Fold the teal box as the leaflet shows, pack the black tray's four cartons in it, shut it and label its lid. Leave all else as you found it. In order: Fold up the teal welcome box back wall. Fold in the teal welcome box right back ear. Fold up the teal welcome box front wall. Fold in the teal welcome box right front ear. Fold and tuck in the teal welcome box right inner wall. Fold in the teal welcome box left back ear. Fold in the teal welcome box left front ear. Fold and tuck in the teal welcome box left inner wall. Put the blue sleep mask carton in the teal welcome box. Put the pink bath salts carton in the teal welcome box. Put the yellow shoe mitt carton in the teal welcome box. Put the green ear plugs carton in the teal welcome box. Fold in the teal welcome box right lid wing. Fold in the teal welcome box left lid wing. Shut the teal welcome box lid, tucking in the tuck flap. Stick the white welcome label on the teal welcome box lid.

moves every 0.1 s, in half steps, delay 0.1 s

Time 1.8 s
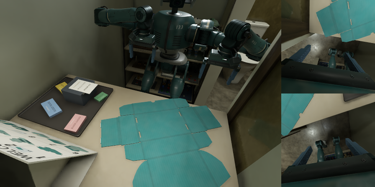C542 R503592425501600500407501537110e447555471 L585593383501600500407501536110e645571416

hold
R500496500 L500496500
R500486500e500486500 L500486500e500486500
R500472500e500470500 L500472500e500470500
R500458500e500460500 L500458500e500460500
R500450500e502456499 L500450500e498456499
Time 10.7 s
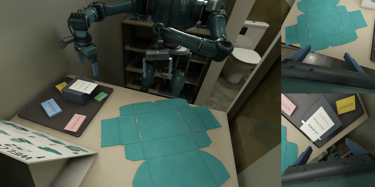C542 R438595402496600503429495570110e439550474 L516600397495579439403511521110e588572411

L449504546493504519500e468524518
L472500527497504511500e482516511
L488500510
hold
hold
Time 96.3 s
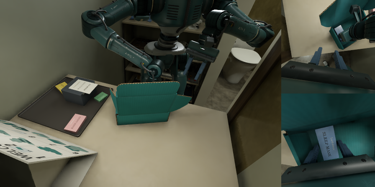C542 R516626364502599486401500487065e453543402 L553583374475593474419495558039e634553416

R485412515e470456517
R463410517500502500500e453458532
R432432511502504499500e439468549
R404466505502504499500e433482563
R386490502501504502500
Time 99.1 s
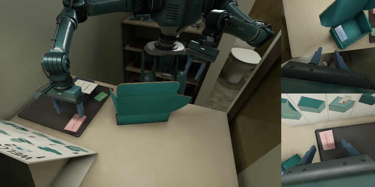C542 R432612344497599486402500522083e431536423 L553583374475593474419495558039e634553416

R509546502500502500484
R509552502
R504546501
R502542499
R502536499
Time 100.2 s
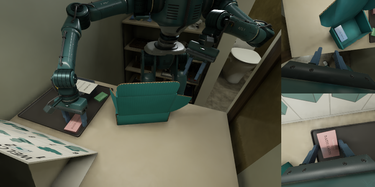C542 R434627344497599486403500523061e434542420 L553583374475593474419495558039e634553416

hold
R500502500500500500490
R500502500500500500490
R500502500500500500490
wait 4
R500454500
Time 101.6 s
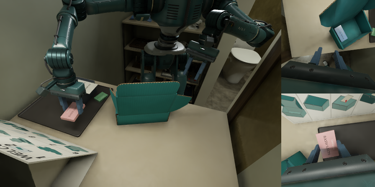C542 R436607346497599486402500521054e429534426 L553583374475593474419495558039e634553416

R590492566502476499500
R593496565500474500500
R598500557500476500500
R603504545502480499500
R607506525501484498500e515498465
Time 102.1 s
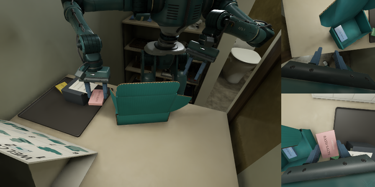C542 R463603363500599486400499498054e426534433 L553583374475593474419495558039e634553416

R612508505499486498500e530494444
R612512491500490500500
R602512485500494500500
R564508490499496498500
hold
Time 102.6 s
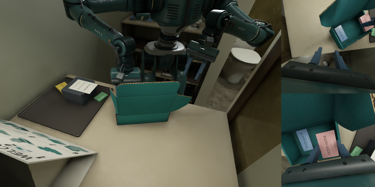C542 R491606363501599486401500488054e435534417 L553583374475593474419495558039e634553416

hold
hold
hold
hold
R501534496
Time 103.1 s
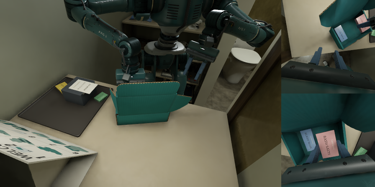C542 R492606363502599486401500487054e435534418 L553583374475593474419495558039e634553416

R502568491
R502582491
R500576494500500500500e519518480
R501558496e515514485
R501538498
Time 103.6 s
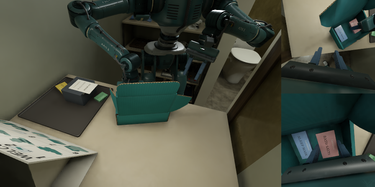C542 R492624361502599486401500488054e440540413 L553583374475593474419495558039e634553416

R500520500
hold
R500500500
hold
R500500500500500500515
R500500500500500500504
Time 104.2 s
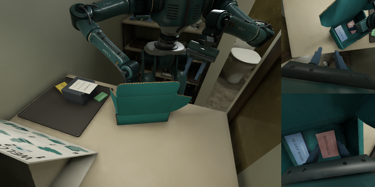C542 R492628361502599486401500488055e440541413 L553583374475593474419495558039e634553416

R500496500500500500507
R501488502
R499472504
R498438509
R492410515
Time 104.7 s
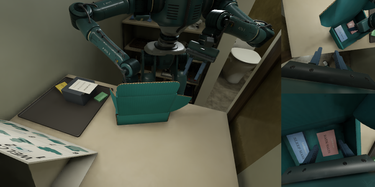C542 R492625361502599486401500488066e439540413 L553583374475593474419495558039e634553416

R462410519502494501500
R427430521505488503500
R400460520505484503500
R385484520505482503505
R379494527507478502500
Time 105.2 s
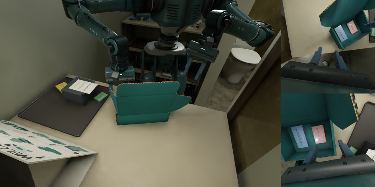C542 R478605366502599488402499480066e429534427 L553583374475593474419495558039e634553416

R379498535507476502500
R384500544507474504500
R385500550507470504504
R386500553507470504500
R386500553508470506503
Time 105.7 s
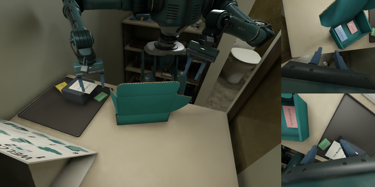C542 R446604377502600494410499457075e420534449 L553583374475593474419495558039e634553416

R386498553507470504500e494506558 Le500500500
R386498553507470504503e497510553
R386500553507470504500
R390506552507472504500
R414536541507476504500
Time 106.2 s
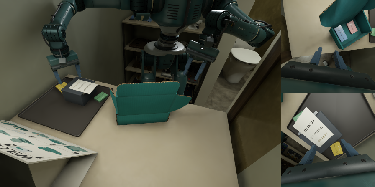C542 R414604392499600500425499434081e418535465 L553583374475593474419495558039e634553416

R441564527505484503500
R470548513503492503500
R490516503501496502505
hold
R500500500
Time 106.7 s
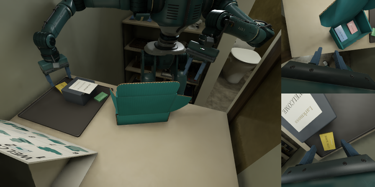C542 R400613398496600504434500425086e418534465 L553583374475593474419495558039e634553416

R500500500500500500497
hold
hold
hold
R505534503500502500491
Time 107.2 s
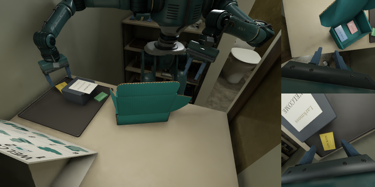C542 R400613398496600504434500424083e418534465 L553583374475593474419495558039e634553416

R510568505500504500485
R507572504
R502554501
R501530502
hold
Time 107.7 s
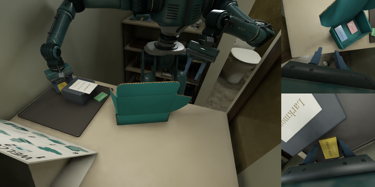C542 R402628399496600504433500426068e418534459 L553583374475593474419495558039e634553416

hold
R500500500500500500487
hold
hold
hold
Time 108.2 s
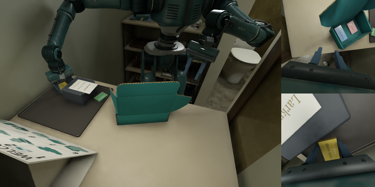C542 R401628399496600504433500426055e419534459 L553583374475593474419495558039e634553416

R500500500500500500490
R500500500500500500490
R500502500500500500490
R500502500500500500490
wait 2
R499450498e499502532
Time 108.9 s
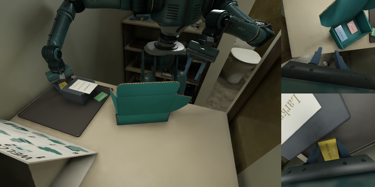C542 R401628399496600504433500426053e419534459 L553583374475593474419495558039e634553416

R503402497e498506551
R513386494500504500500e498502544
R531400485500508500500
R561438468501518502500
R591476453501526502500
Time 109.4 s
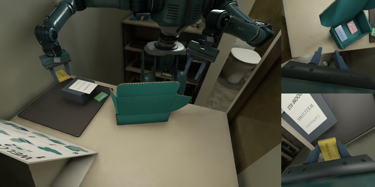C542 R409604395496600503428500431053e418534466 L553583374475593474419495558039e634553416

R608496448500528500500
R610498448499528498500
R608498448499530498500
R606498449500530500500
R608500448500530500500
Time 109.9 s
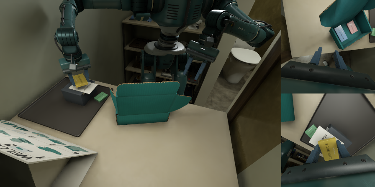C542 R435603382497600505413500450053e419534453 L553583374475593474419495558039e634553416

R608500450498530501500
R607498453498528501500e527496421
R608500456500524500500e533492418
R613502466499520498500e540496422
R616504477498516499500e542500430
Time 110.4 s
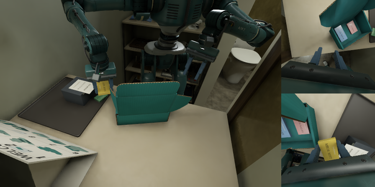C542 R468604369498600506403500475053e429533427 L553583374475593474419495558039e634553416

R617504487498512501500e545500433
R617506495500510500500e552500433
R618508497499508498500e555500436
R618508497499508498500
R617506495500508500500
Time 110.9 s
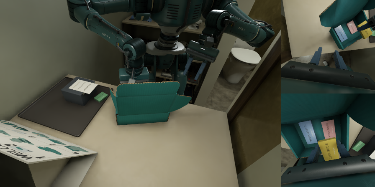C542 R498605367499600505401500484053e440533412 L553583374475593474419495558039e634553416

R609506496500506500500
R568504499
R523500500
hold
hold
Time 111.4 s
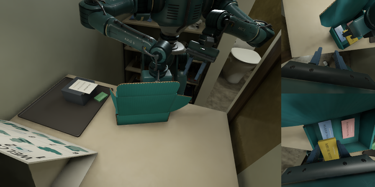C542 R516606366499600505401500487053e454535400 L553583374475593474419495558039e634553416

hold
hold
R498500501
hold
hold
hold
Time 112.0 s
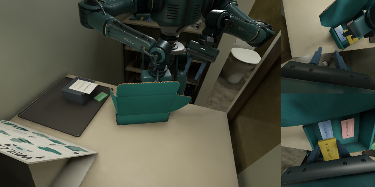C542 R516606366499600505401500487053e454535401 L553583374475593474419495558039e634553416

R501532489
R504562478
R504574476e522528490
R504566478e524524489
R502552487
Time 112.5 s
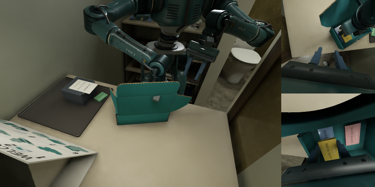C542 R516618362499600506401500487053e458539399 L553583374475593474419495558039e634553416

R501538496
R500520500
hold
hold
R500500500500500500514
R500500500500500500504
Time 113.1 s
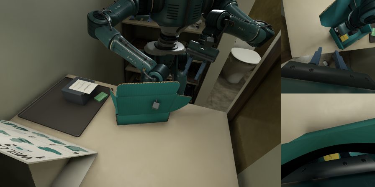C542 R517625361499600505401500487053e460543398 L553583374475593474419495558039e634553416

R500494500500500500511
R501484502
R497458505
R497426511
R478416519500494500503
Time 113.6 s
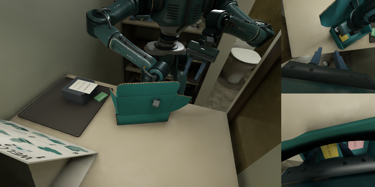C542 R516619362499600505401500487065e457539399 L553583374475593474419495558039e634553416

R446426524503480503500e450460529
R415448524506468505504e441466540
R396474522506458507500
R385490520506454507505
R385492519506454507500
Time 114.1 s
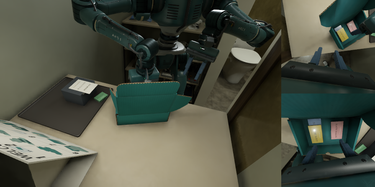C542 R500604367495600507406498466072e445533408 L553583374475593474419495558039e634553416

R386494524509454508503
R387498533511450509500
R389504542516446512500
R395512553523444514500
R421512545520454513500
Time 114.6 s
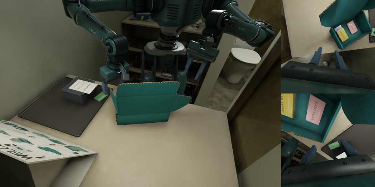C542 R469603376484598510432496427080e430533425 L553583374475593474419495558039e634553416

R463506523510478507500
hold
hold
hold
hold
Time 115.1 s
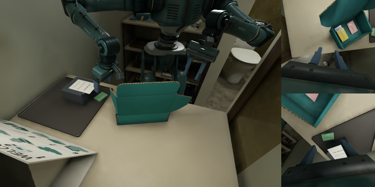C542 R458605382475596515448500414080e427533430 L553583374475593474419495558039e634553416

R493526504500500500503
R485550513500500500497
R480560516
R482560516e498502501
R485554513e500502500
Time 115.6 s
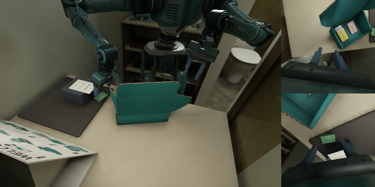C542 R455617385475596515448500414077e427535430 L553583374475593474419495558039e634553416

R488546508500500500497
R488544510500500500500
R490538507
R495522504
hold
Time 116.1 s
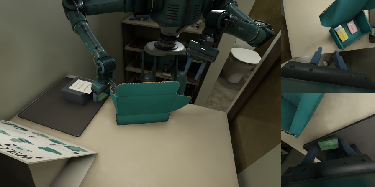C542 R452628387475596515448500414074e427537430 L553583374475593474419495558039e634553416

hold
R500498500500500500486
hold
R500500500
hold
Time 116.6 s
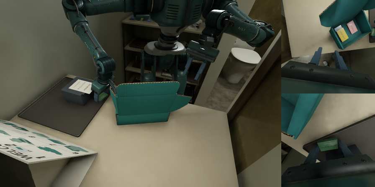C542 R452628387475596515448500414061e427537430 L553583374475593474419495558039e634553416

R500502500500500500490
R500502500500500500490
R500502500500500500490
R500502500500500500490
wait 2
R508476498
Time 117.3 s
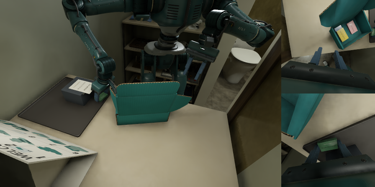C542 R452628386475596515448500414058e427537430 L553583374475593474419495558039e634553416

R517450495
R530436489
R540432486500496500500
R541422484500482500500
R542420480500468500500
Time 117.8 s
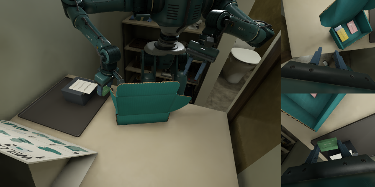C542 R460610384474596513454500411058e427534429 L553583374475593474419495558039e634553416

R558446463502456499500
R576480445502450499500e545488431
R584498436500450500500e557486423
R587506440498454501500
R591510447500458500500
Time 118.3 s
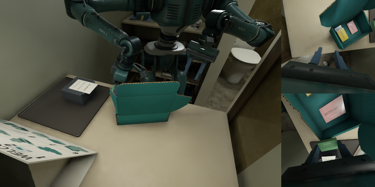C542 R480604370471596501496500400058e439531413 L553583374475593474419495558039e634553416

R587514454500464500500
R554510472499480498500
R518504491
hold
hold
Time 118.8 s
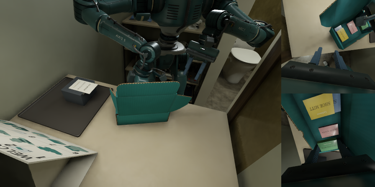C542 R492605364471596497512500401058e448532405 L553583374475593474419495558039e634553416

R498532501
R500564500
R500574500500498500500
R500564500
R498550501
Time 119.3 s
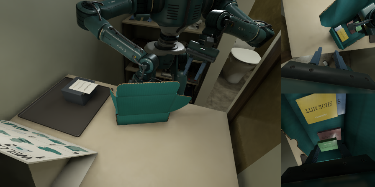C542 R492618363471596497513500401058e450537404 L553583374475593474419495558039e634553416

R498536501e507510496
R500518500
hold
hold
hold
R500500500500500500514
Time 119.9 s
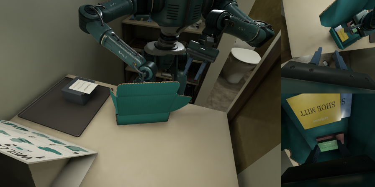C542 R492624363471596496513500401058e452540403 L553583374475593474419495558039e634553416

R500500500500500500504
R500494500500500500510
R499484502
R498462507
R497434511500502500500
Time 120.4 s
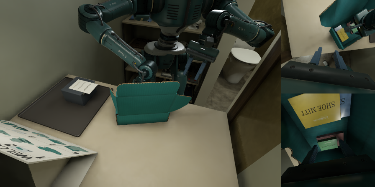C542 R492623364471596496513500401070e451539403 L553583374475593474419495558039e634553416

R496418514497516497497 L499498496496506501500
R492418515491538490500 L497496490492518502500
R489432512487556485496e464474533 L498494486489526505505
R487450506486566481500e466482533 L497494482488532508500
R488462503486570479496e466492535 L497494482486534508497
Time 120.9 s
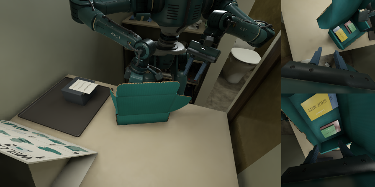C542 R490603367477597497487494401063e443532409 L552582373470591472426496567044e636553417

R490468501486572479500e465498537 L494494481485534506500
R489470499486570479496e471494535 L495494483485532506500
R487470498484570480500 L495492483488532508500
R484462494486570479495 L495492483488534508500
R480454487487570477500 L495492483485534506500
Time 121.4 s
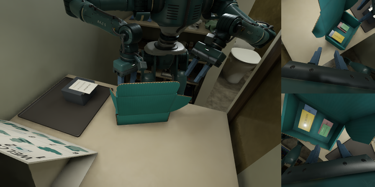C542 R487593367496600491423491437051e432530422 L551580367454585474454503589041e639555419

R471446473492552479495 L496496480485534506500
R463436457502520485500 L498496478486534508505
R459434445509492489495 L499500475488528508500
R460440439514478492500 L501506473491522505500
R470466440511478495500 L501510473494514502497
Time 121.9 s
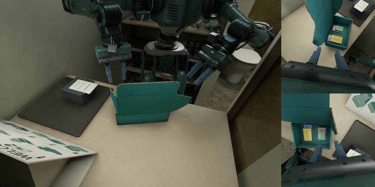C542 R478578358508599490408503460040e430528424 L550579362443579479480512597046e639556419

R488502443505488496500 L501514473
R499520461 L503512480
R501514481 L502506491
hold
hold
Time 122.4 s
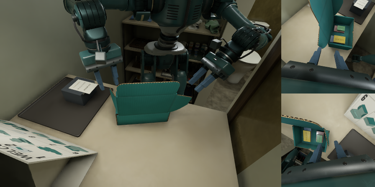C542 R475576346512599497413509451040e437528416 L551582356441578481486514598043e636557418

hold
hold
hold
R502520501500500500497e500498500
R506542500500500500493
R508550500
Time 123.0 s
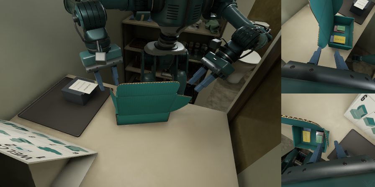C542 R475578347512599496413508451037e437527416 L551582357441578480486514598043e636557418

R508548500500502500490
R506532498
R502514499
hold
hold
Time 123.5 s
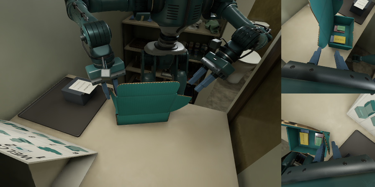C542 R476588346511599496413508452023e437530415 L551582356441578480486514598043e636557418

R500500500500500500488
hold
hold
hold
R500500500500500500489
